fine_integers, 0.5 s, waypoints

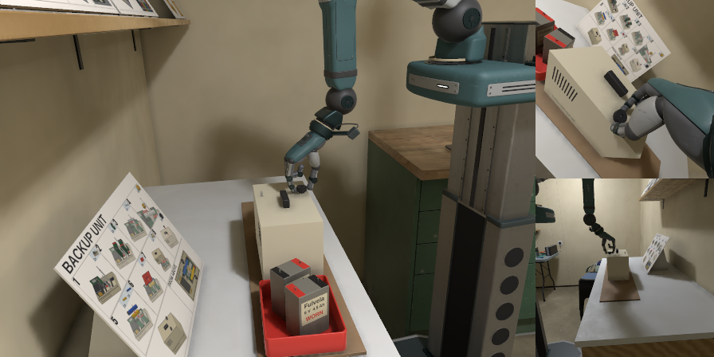R 482 30 185, 0 -2 -100, 100 7 0, 16, tips 16 26 124, 15 68 126, 7 45 70. Camera 785 1007 587, -20 -92 -35, -97 23 -5
48233,3050,18483,21325,22871,-301,1556,1636,2591,12394,1547,6822,12565,693,4471,6952

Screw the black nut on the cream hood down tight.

48271,2989,18502,21329,22881,-285,0,507,3957,12359,2728,5425,12384,692,4466,6870
